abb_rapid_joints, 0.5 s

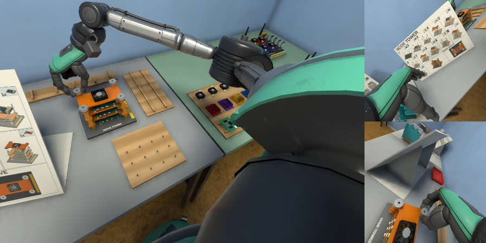R joints 73 44 -62 85 90 -65 -31, 580 -144 116, 1 1 -100, 46 89 1, 12, tips 12 34 123, 24 60 125, 6 62 125, -10 40 60, -21 39 55. L joints 59 116 -50 126 115 -48 -17, 383 371 213, 0 0 -100, -88 48 0, 96, tips 15 12 123, 21 -106 124, 4 -106 125, -13 -107 122, -28 -104 102. Torso joints 239. Base. Head -46 46. Camera 110 -58 484, 39 -50 -78, -71 -70 9
T_ROB_R: MoveAbsJ [72.6,44.4,-61.8,84.6,89.8,-65.0,-30.9], vmax, fine, tool0;
T_ROB_R: g_MoveTo 11.8;
T_ROB_R: Set_thumb [11.6,34.0,123.4];
T_ROB_R: Set_index [23.7,59.9,124.5];
T_ROB_R: Set_middle [6.5,61.6,124.5];
T_ROB_R: Set_ring [-9.9,40.1,60.2];
T_ROB_R: Set_little [-21.2,39.5,54.7];
T_ROB_L: MoveAbsJ [58.8,115.8,-50.5,126.5,115.4,-47.9,-17.4], vmax, fine, tool0;
T_ROB_L: g_MoveTo 96.0;
T_ROB_L: Set_thumb [15.1,12.0,123.1];
T_ROB_L: Set_index [21.1,-105.7,124.2];
T_ROB_L: Set_middle [4.0,-106.2,125.3];
T_ROB_L: Set_ring [-12.5,-106.9,121.5];
T_ROB_L: Set_little [-28.1,-104.4,102.2];
Set_torso [238.6];
Set_base [0.0,0.0,0.0];
Set_head [-45.8,46.1];

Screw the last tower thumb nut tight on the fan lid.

T_ROB_R: MoveAbsJ [73.5,48.2,-67.7,101.6,55.7,-63.8,32.0], vmax, fine, tool0;
T_ROB_R: g_MoveTo 0.0;
T_ROB_R: Set_thumb [22.0,55.4,115.9];
T_ROB_R: Set_index [21.8,51.4,122.2];
T_ROB_R: Set_middle [5.4,51.6,120.4];
T_ROB_R: Set_ring [-9.8,41.8,55.8];
T_ROB_R: Set_little [-21.5,41.3,50.7];
T_ROB_L: MoveAbsJ [58.9,115.9,-50.3,126.4,115.6,-48.1,-17.5], vmax, fine, tool0;
Set_torso [237.2];
